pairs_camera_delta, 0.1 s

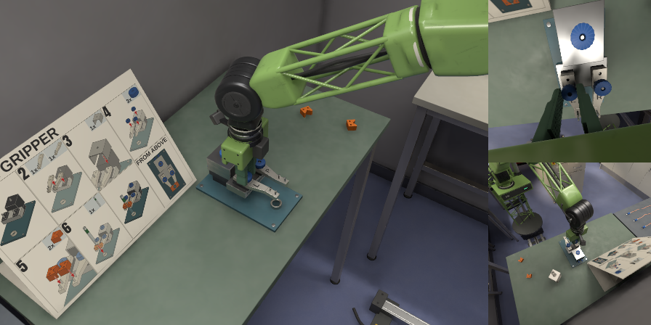R 4 34 1008, 1 68 73, 49 -64 59, 24. Base. Camera 844, -1 -68 -73

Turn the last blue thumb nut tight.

position x=+0 y=+0 z=+0 rotation rx=+0.1 ry=+2.7 rz=+2.9 grip=-24 | base forward=+0 left=+0 turn_left=+0.0
